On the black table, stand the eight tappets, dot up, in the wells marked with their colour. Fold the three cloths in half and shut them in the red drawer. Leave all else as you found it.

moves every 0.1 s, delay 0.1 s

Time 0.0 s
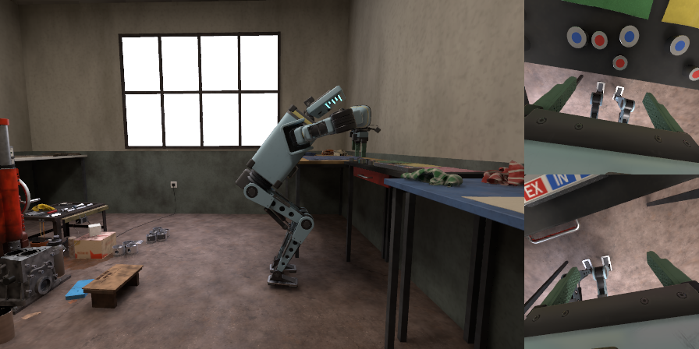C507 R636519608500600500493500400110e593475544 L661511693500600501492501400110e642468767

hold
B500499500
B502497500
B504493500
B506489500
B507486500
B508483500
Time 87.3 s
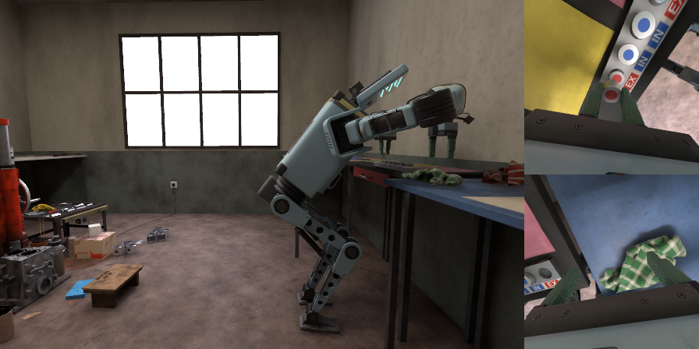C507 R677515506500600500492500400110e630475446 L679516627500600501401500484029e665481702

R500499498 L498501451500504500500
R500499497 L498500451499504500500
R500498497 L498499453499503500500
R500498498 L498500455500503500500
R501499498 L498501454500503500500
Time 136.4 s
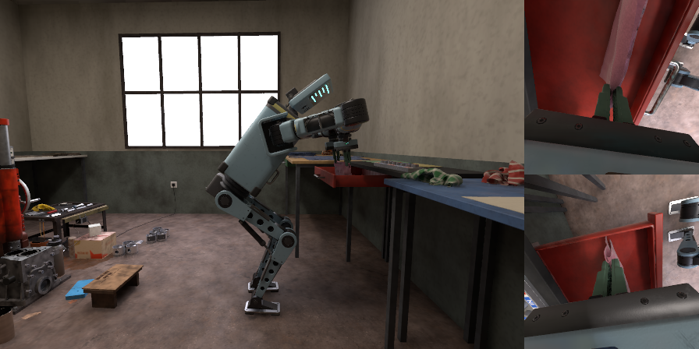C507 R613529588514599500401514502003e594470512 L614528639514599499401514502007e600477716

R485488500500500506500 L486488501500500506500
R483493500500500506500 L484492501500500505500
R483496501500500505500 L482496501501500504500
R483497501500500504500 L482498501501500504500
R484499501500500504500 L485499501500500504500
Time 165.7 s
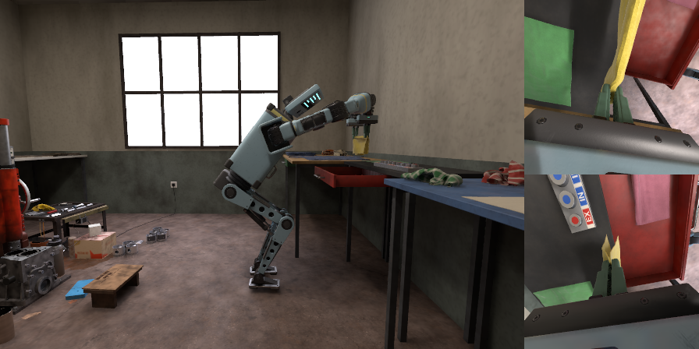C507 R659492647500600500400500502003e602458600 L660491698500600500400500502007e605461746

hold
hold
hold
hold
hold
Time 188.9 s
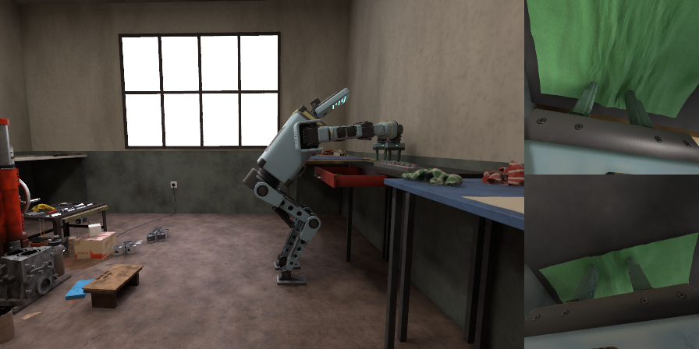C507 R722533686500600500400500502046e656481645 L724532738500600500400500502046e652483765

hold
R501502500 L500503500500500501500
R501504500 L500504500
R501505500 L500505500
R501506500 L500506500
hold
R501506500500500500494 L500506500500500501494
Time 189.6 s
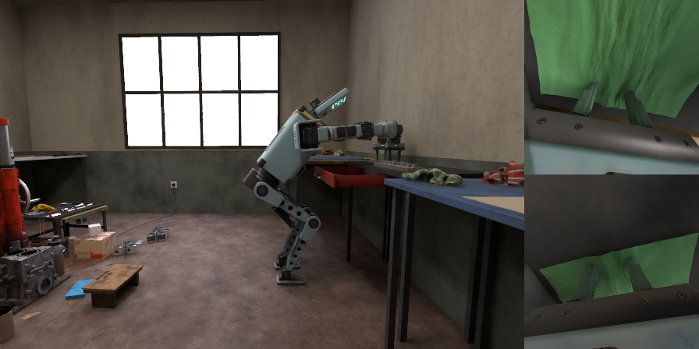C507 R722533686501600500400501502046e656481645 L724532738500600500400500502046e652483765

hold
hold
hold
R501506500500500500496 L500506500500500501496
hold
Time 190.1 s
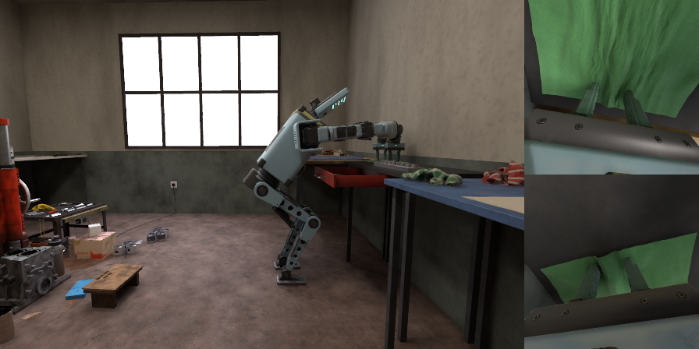C507 R722533686501600500400501502040e656481645 L724532738500600500400500502041e652483765

R502506500500500500495 L500506500500500501495
hold
R501506500500500500495 L500506500500500501495
hold
R502506500500500500495 L501506500500500501495
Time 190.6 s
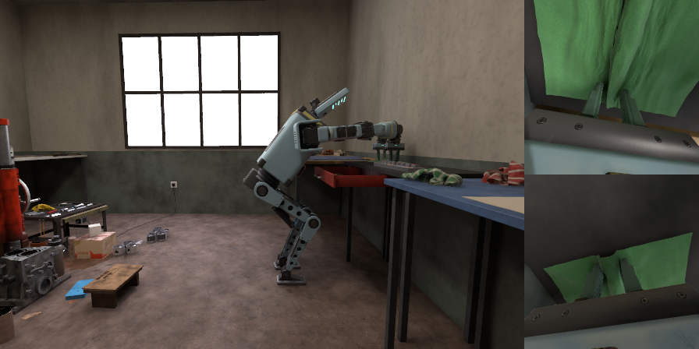C507 R722533686501600500400501502029e656481645 L724532738500600500400500502029e652483765

hold
R501506500500500500496 L500506500500500501496
hold
R502506500500500500495 L500506500499500501495
hold
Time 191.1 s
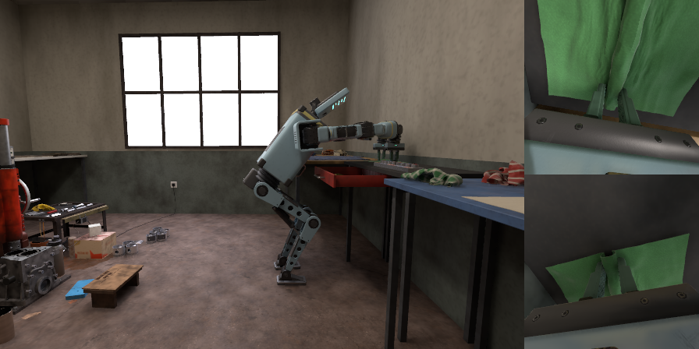C507 R722533686501600500400501502021e656481645 L724532738500600500400500502021e652483764

R501506500500500501494 L500506500500500501494
hold
R501506500500499500494 L500506500500500501494
R501506500500499500494 L500506500500500501494
hold
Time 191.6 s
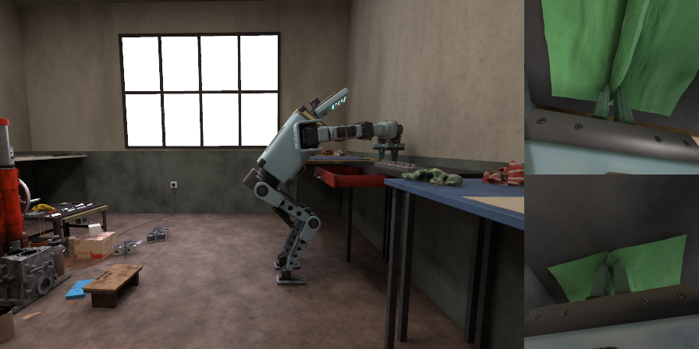C507 R722533686501600500400501502009e656481645 L724532737500600500400500502009e652483764

hold
R501504500 L500505500
R501503500 L500503500
R501500500 L500500501
R501496500 L500497501
R501493500 L500494501
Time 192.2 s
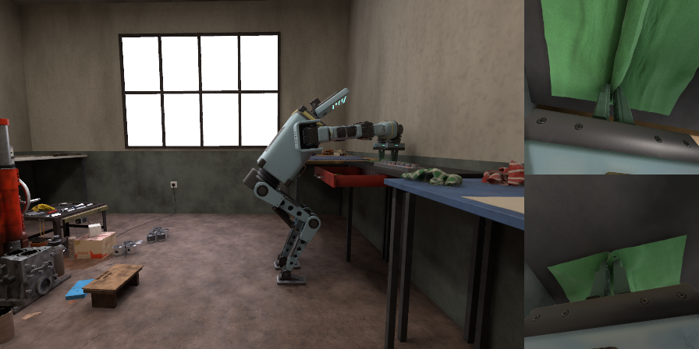C507 R722533686500600500400500501008e656481645 L724531738499600500400499502007e652483764

R500491500 L500492500
R499491500 L500490500
R500491500 L500491500500500499500
R500491500 L500492500
R499491501 L499491500
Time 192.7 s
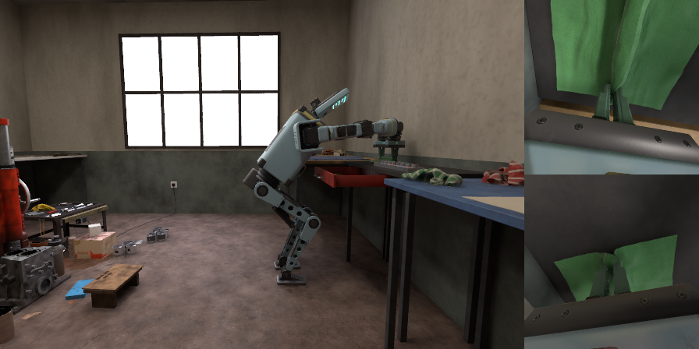C507 R722528686500600500400500502008e656479646 L724527738500600500400500502007e652481764

R498490500 L498489500
R497489500 L497488500
R496487500 L495487500
R495485500 L494485501
R494483500 L494484501
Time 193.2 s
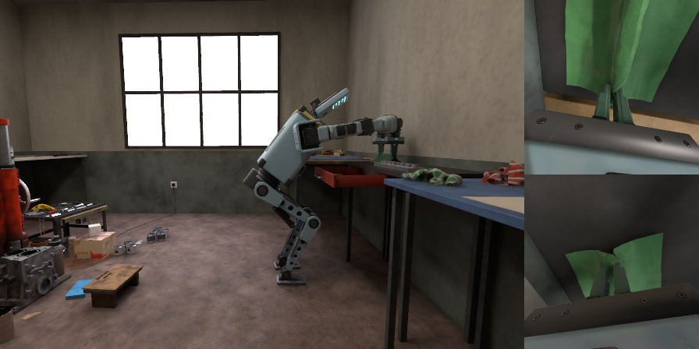C507 R721522686500600500400500502008e655475645 L722520738500600500400500502007e652478766

R494484500 L494484500
R494484500 L493483500
R494484500 L493483500
R494484500 L493484500
R493484500 L493484500e497489506
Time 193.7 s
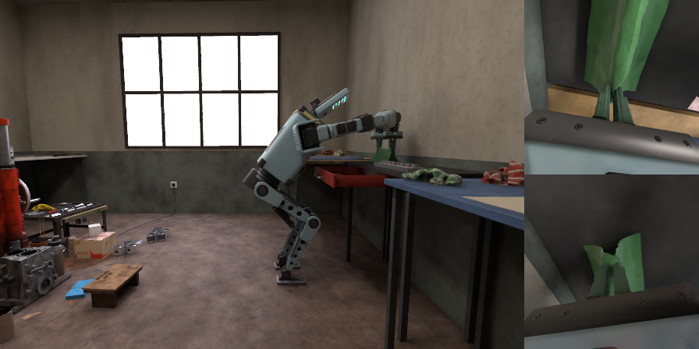C507 R717513686501600500400501502008e655470642 L719511738500600500400500502007e651474769

R491485500 L491485501
R490485500 L490485501
R489484500 L489485500
R488485500 L488484500
R488485500 L487485501
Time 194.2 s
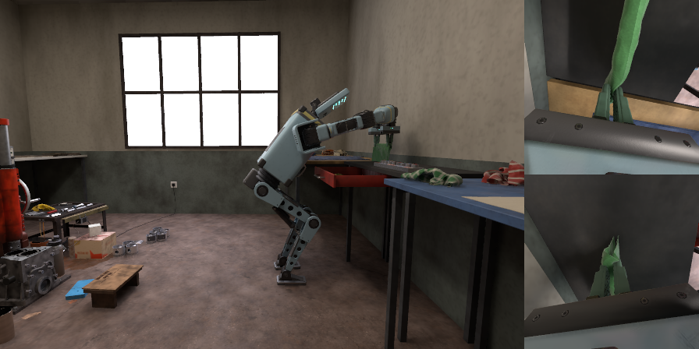C507 R712504686500600500400500502008e654466638 L713503738500600500400500502007e649469774

R487486500 L487486501
R487488501 L488487500
R489488500 L489488500
R491490500 L491490500e496492506
R493493500 L493493500e496491505
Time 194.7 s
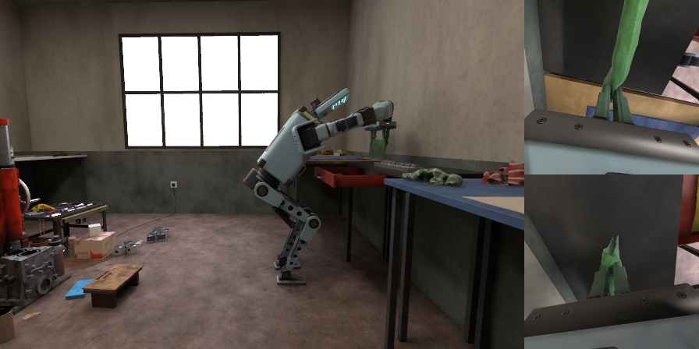C507 R705497687501600500400501502008e653461633 L706495738500600500400500502007e646465779

R495496500 L495495500e497492503
R497498500 L497497501e497494503
hold
R500499500
R500500500
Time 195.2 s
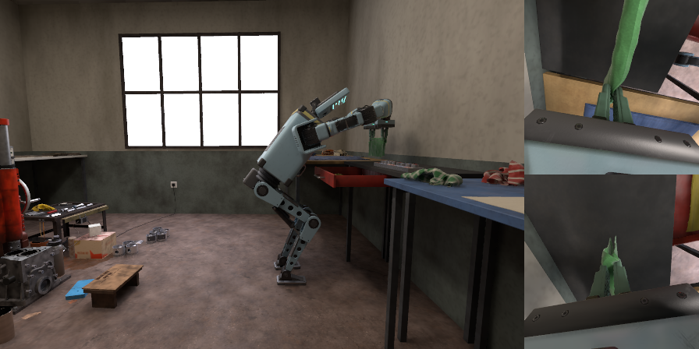C507 R704495687500600500400500502008e653460632 L705494738500600500400500502007e645463781

hold
hold
hold
hold
hold
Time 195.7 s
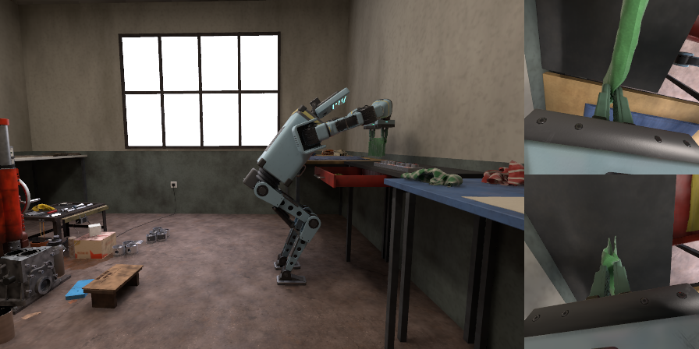C507 R704495687500600500400500502008e653460632 L705494738500600500400500502007e645463781

hold
hold
hold
hold
hold
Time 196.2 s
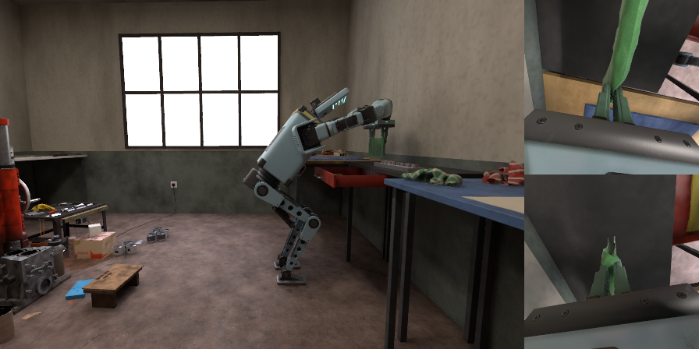C507 R704495687500600500400500502008e653460632 L705494738500600500400500502007e645463781

hold
hold
hold
hold
hold
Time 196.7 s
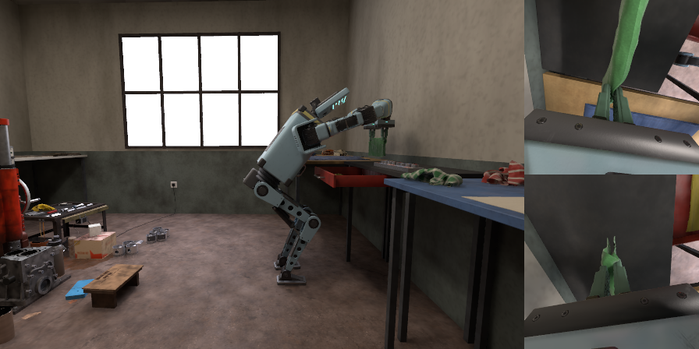C507 R704495687500600500400500502008e653460632 L705494738500600500400500502007e645463781

hold
hold
hold
hold
hold
hold
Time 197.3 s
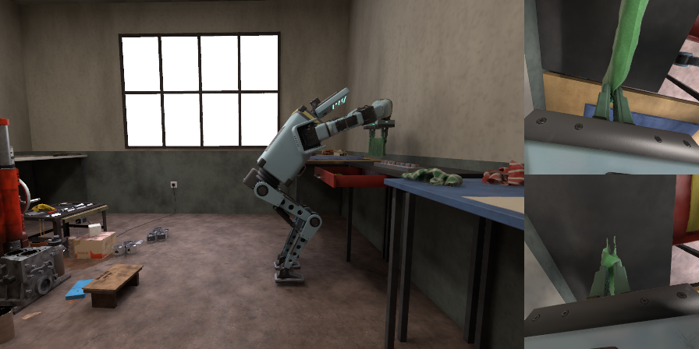C507 R704495687500600500400500502008e653460632 L705494738500600500400500502007e645463781

B499499500
B493496499
B483491498
B472485496
B462480495
B453476494
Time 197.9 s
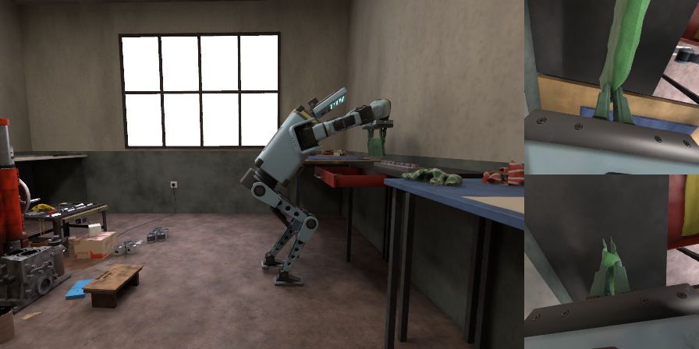C507 R698496682500600500400500502008e646460627 L699494734499600500400499503007e639463776

B447472494
B444470493
L499499499 B444470493
B446472493
B450474494
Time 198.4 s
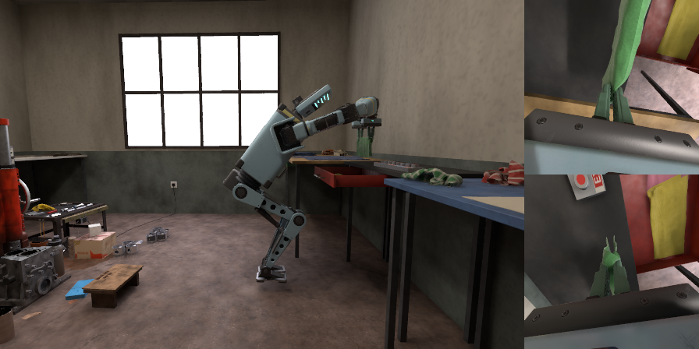C507 R669495662500600500400500505008e616460609 L672494714500600500400500505007e614463758

B456477494
B464481495
B474486496
B485492498
hold
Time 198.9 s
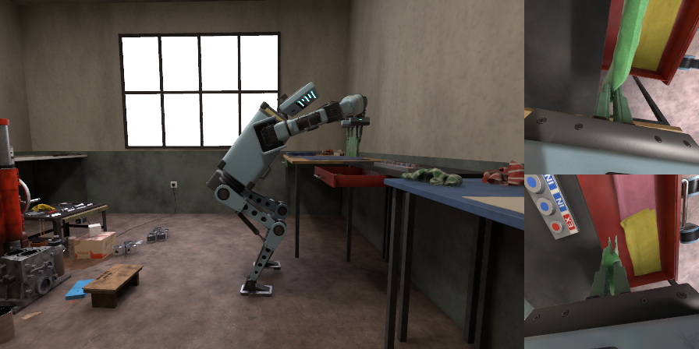C507 R646495647501600500400501507008e593460595 L650493699500600500400500507007e593463744

hold
hold
hold
hold
hold
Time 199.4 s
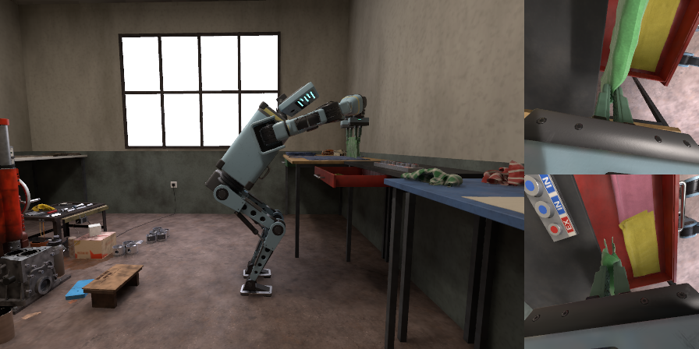C507 R646495647500600500400500507008e592460595 L650494698500600500400500507007e592463744

hold
hold
hold
hold
hold
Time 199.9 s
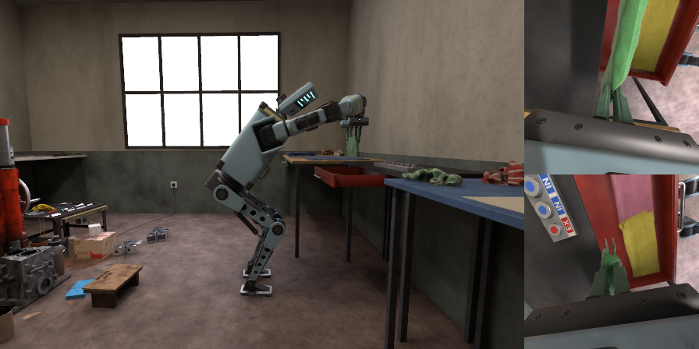C507 R646495647500600500400500507008e592460595 L649494698500600500400500507007e592463744

hold
hold
hold
hold
hold
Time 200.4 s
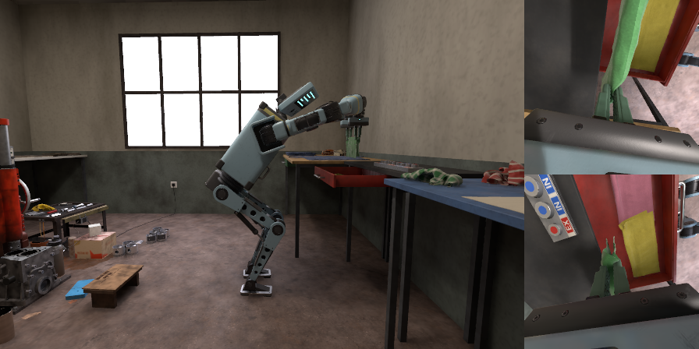C507 R646495647500600500400500507008e592460595 L649494698500600500400500507007e592463744

hold
hold
hold
hold
hold
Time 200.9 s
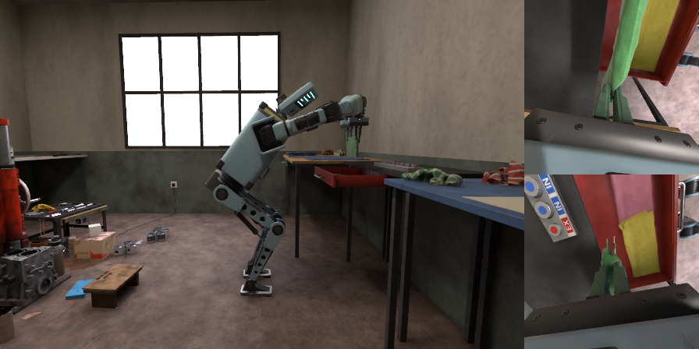C507 R646495647500600500400500507008e592460595 L649494698500600500400500507007e592463744

hold
hold
hold
hold
hold
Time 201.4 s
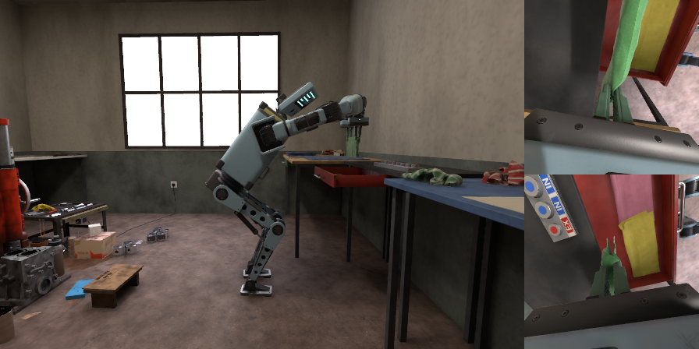C507 R646495647500600500400500507008e592460595 L649494698500600500400500507007e592463744

hold
R501501500 L500502500
R501503499 L500504499
R502507498500499500500 L501507499500499500500
R504510497 L502510498500498500500
R506513497500498500500 L502514497500498500500
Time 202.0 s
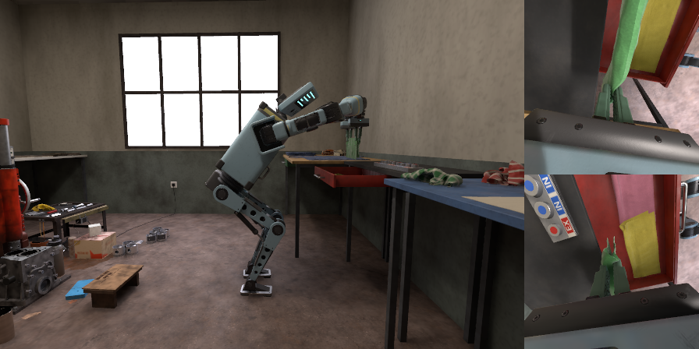C507 R646497646500600500400500506008e592461594 L650496698500600500400500506007e592463744

R507516497500498500500 L502517497500498500500
R506518496500498500500 L502519497500498500500
R505519497500498500500 L502521497500497500500
R505520498500498500500 L502521498
R504519499 L502520499
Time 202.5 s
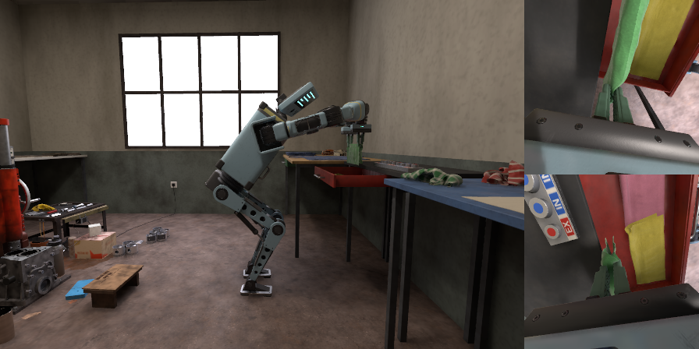C507 R649506645500600500400500502008e593465593 L651506696500600500400500502007e594468744

R503519499 L502518500
R502517499 L502517500e500506503
R502515500 L503515500
R504513500 L504513500
R505512500 L504512500
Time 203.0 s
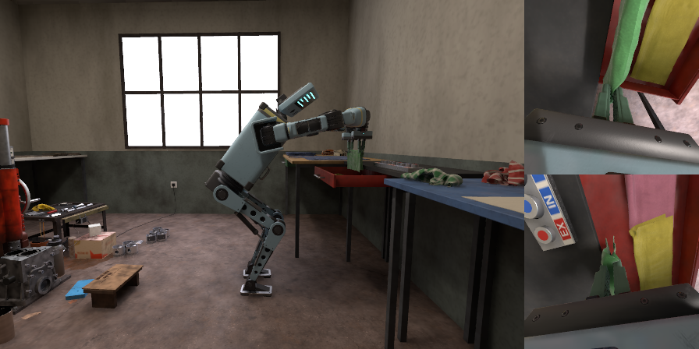C507 R651516644500600500400500502008e595471592 L652515696500600500400500502007e594473745

R504513500 L504512500
R502513500 L502513500500500499500
R499512500500500499500 L499513500500500498500
R495511500500500497500 L495511501500500497500
R492510500499500497500 L491510501500500497500
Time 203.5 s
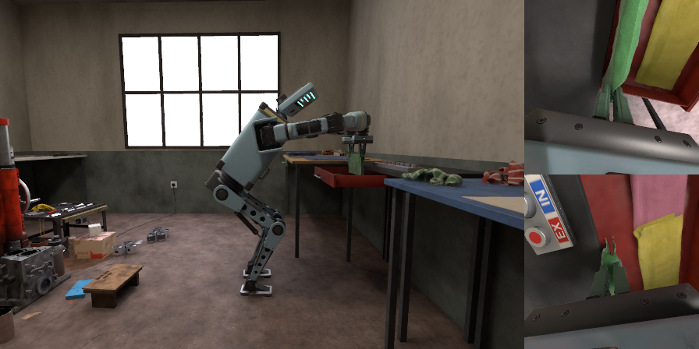C507 R652522645501600500400501502008e595474592 L653522696502600500400502502007e595477746

R491510500499500497500 L490510500500500497500
R490510500500500497500 L491510500500500497500
R490511499500501496500 L490510500500500496500
R490511500500501495500 L489510500500500495500
R489511501500500495500 L489511501500500495500e495501513
